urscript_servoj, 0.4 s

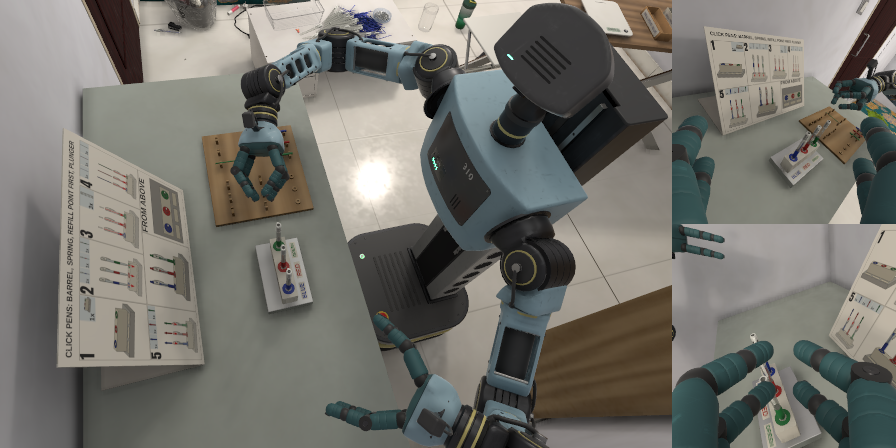R joints 59 50 -49 107 -65 48 -116, 511 -38 216, 22 93 -30, 93 -29 -22, 14, tips 18 -15 131, 19 15 131, -19 15 131, -19 -15 131. L joints 21 45 37 117 -77 93 -91, 433 321 307, 61 -73 -30, -66 -68 32, 112, tips 19 66 131, 19 -66 131, -19 -66 131, -19 66 131. Torso joints 539. Base. Camera 556 362 875, -23 -41 -88, -96 27 12
servoj([1.0280, 0.8799, -0.8553, 1.8640, -1.1277, 0.8321, -2.0266]) # right
rq_move(222) # right
set_thumb([0.018, -0.015, 0.131]) # right
set_index([0.019, 0.015, 0.131]) # right
set_middle([-0.019, 0.015, 0.131]) # right
set_ring([-0.019, -0.015, 0.131]) # right
servoj([0.3604, 0.7852, 0.6458, 2.0458, -1.3504, 1.6252, -1.5966]) # left
rq_move(0) # left
set_thumb([0.019, 0.066, 0.131]) # left
set_index([0.019, -0.066, 0.131]) # left
set_middle([-0.019, -0.066, 0.131]) # left
set_ring([-0.019, 0.066, 0.131]) # left
set_torso([0.539])
set_base([0.000, 0.000, 0.0000])

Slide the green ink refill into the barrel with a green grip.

servoj([1.3190, 0.9770, -1.0548, 1.7918, -1.4204, 1.1816, -1.3699]) # right
set_middle([-0.019, 0.014, 0.131]) # right
set_ring([-0.019, -0.014, 0.131]) # right
servoj([0.3611, 0.7866, 0.6440, 2.0448, -1.3513, 1.6249, -1.5964]) # left
set_base([0.000, 0.000, 0.0002])
